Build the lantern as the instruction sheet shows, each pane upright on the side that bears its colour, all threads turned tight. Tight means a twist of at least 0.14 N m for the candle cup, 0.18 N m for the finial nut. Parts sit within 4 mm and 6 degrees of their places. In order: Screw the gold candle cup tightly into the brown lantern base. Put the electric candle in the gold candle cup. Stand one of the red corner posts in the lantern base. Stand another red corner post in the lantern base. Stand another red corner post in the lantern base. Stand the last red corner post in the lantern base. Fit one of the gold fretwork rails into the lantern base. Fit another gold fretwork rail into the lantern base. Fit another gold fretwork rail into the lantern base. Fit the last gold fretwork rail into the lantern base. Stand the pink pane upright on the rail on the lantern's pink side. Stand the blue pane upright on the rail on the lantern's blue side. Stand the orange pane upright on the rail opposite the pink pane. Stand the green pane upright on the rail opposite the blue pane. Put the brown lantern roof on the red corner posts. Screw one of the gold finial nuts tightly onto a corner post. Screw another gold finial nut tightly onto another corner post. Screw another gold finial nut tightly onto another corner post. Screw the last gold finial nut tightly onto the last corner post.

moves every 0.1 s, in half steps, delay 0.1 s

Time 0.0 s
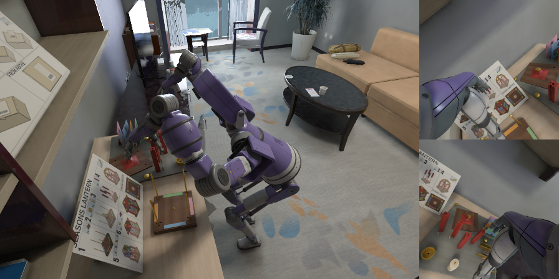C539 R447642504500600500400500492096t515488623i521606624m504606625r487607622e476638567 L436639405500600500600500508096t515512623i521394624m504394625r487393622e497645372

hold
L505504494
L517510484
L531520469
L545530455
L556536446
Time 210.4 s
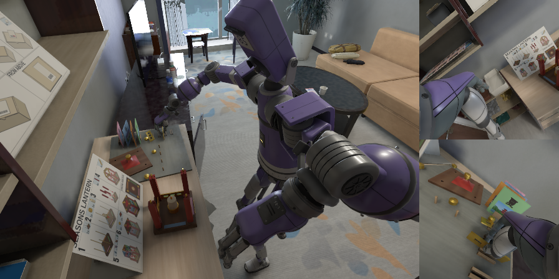C539 R418713533500600500403500474000t515540624i521555624m504554625r490540566e504626552 L517609303500600500597500522096t515512623i521394624m504394625r487393622e601601323

R500474500
R500484500
R500494500
hold
hold
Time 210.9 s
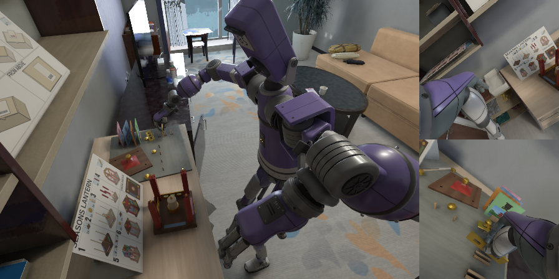C539 R418708533500600500403500474000t515540624i521555625m504554625r490540566e505624553 L517609303500600500597500522096t515512623i521394624m504394625r487393622e601601323

hold
hold
R500484500
R500464500
R500436500
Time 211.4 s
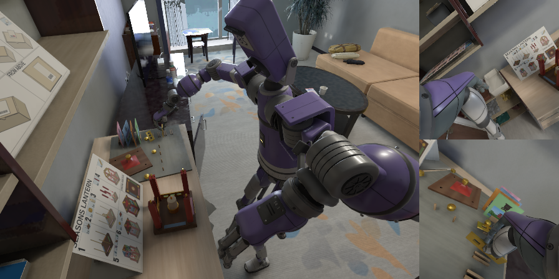C539 R418705533500600500403500474000t515540624i521555625m504554625r490540566e506623554 L517609303500600500597500522096t515512623i521394624m504394625r487393622e601601323

R501412498
R500396500
R500392500
R500388500
R500390500
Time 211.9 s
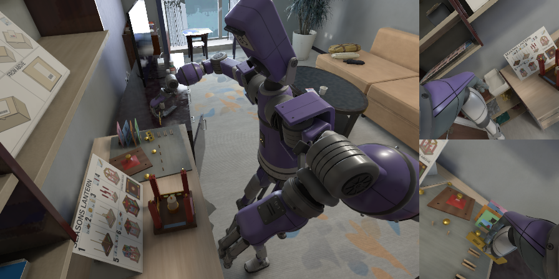C539 R418679533500600500403500474000t515540624i521555625m504554625r490540566e512616558 L517609303500600500597500522096t515512623i521394624m504394625r487393622e601601323

R501386498
R504388493
R510402471
R518416446
R529446420e498488499
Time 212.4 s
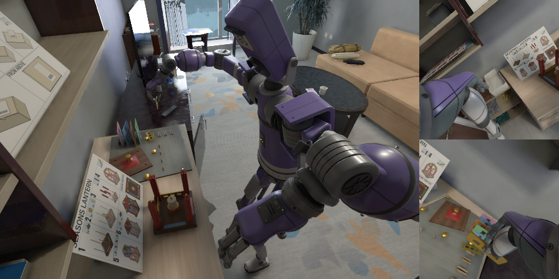C539 R421652527500600500403500474000t515540624i521555625m504554625r490540566e514612558 L517609303500600500597500522096t515512623i521394624m504394625r487393622e601601323

R534472405e496490498
R538492398500500500500e489496495
R538502394e483498494
R538500394502500501500
R537498395
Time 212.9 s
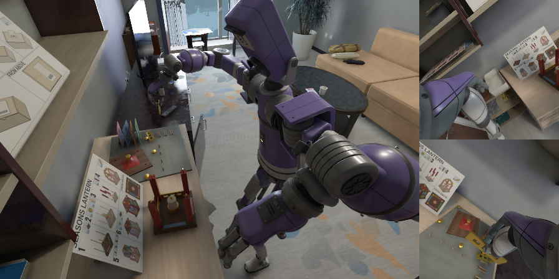C539 R430648501499600501403499475000t515540624i521555625m504554625r490540566e510610556 L517609303500600500597500522096t515512623i521394624m504394625r487393622e601601323

R539498396
R539502396
R539502396
R537500395499500502500
R538500394
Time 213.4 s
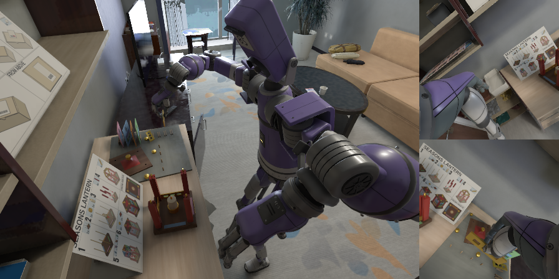C539 R440648473498600501403499475000t515540624i521555625m504554625r490540566e496610548 L517609303500600500597500522096t515512623i521394624m504394625r487393622e601601323

R539500396e434492435
R539500396502498501500e431488423
R539500396e433490415
R538502394
R537498395500500500500
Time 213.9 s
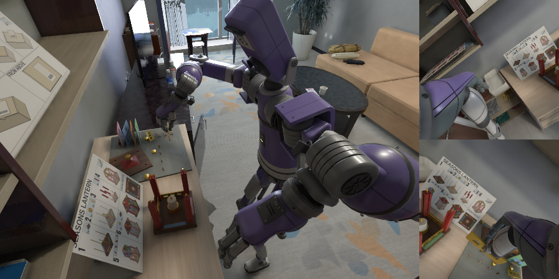C539 R451648446497600502403498474000t515540624i521555625m504554625r490540566e479609527 L517609303500600500597500522096t515512623i521394624m504394625r487393622e601601323

R539500396
R539500396502500501500e457490385
R540500393e466486380
R540500395
R539500396499500502500
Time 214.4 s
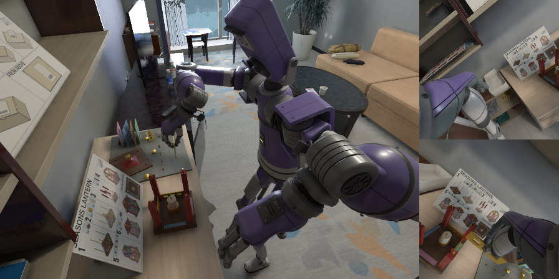C539 R461648418497600504403498474000t515540624i521555625m504554625r490540566e468606496 L517609303500600500597500522096t515512623i521394624m504394625r487393622e601601323

R538506398e498492385
R535526403e506482394
R530550419499500502500e511496411
R521572445
R511580474500500500500
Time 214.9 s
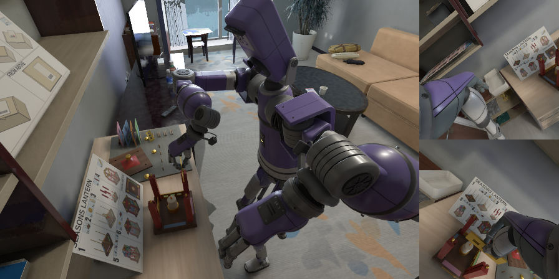C539 R469658396496600504403497475000t515540624i521555625m504554625r490540566e469607472 L517609302500600500597500522096t515512623i521394624m504394625r487393622e601601323

R502562492
R501542498
R500520500
hold
R499502502
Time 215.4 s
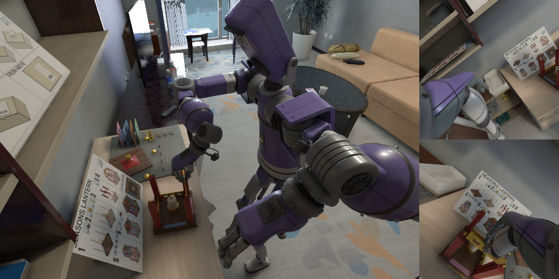C539 R469667394496600504403497475000t515540624i521555625m504554625r490540566e469613470 L517609303500600500597500522096t515512623i521394624m504394625r487393622e601601323

R499500502
hold
hold
R499502502504500502500
R499504502505500503500
R499502502505500503500
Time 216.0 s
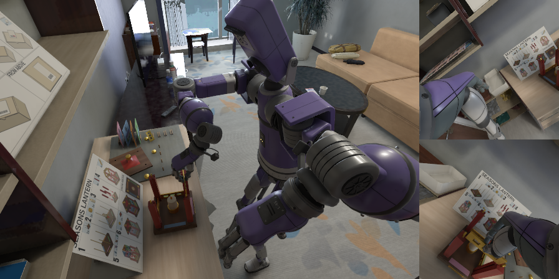C539 R469668395495600506403496474000t515540624i521555625m504554625r490540566e470613469 L517609303500600500597500522096t515512623i521394624m504394625r487393622e601601323

hold
hold
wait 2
R500504500
R500506500
R500508500
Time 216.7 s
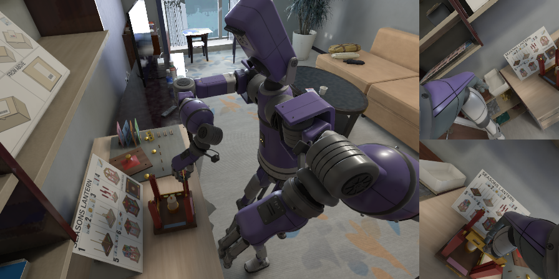C539 R469669395494600507403496474000t515540624i521555625m504554625r490540566e470613469 L517609303500600500597500522096t515512623i521394624m504394625r487393622e601601323

R500506500
R500506500
hold
R500502500
hold
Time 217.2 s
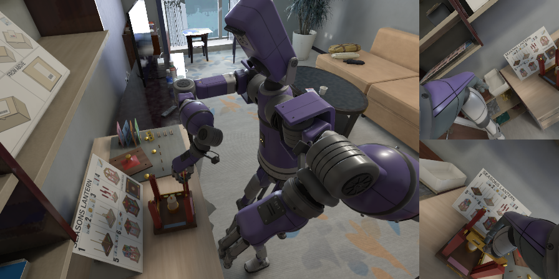C539 R469670395494600507403496474000t515540624i521555625m504554625r490540566e470614469 L517609303500600500597500522096t515512623i521394624m504394625r487393622e601601323

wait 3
R499504502496500498500
R499508502495500497500
R499510502495500497500e497502510
R499510502495500497500
hold
